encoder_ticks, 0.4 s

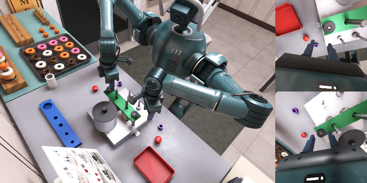R joints 141 10 -129 96 -38 69 71, 422 -38 160, 0 0 -100, 25 97 0, 44. L joints 125 46 -108 118 -65 86 -139, 372 170 139, 0 0 -100, -44 -90 0, 44. Torso joints 257. Base. Camera 716 426 771, -46 -45 -76, -76 64 8
3651,2165,578,3137,1612,2828,2854,44,3469,2574,820,3393,1307,3032,468,44,257,0,0,2048

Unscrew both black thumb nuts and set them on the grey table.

3653,2164,576,3136,1615,2828,3434,44,3463,2485,846,3269,1331,3059,395,44,256,0,0,2048
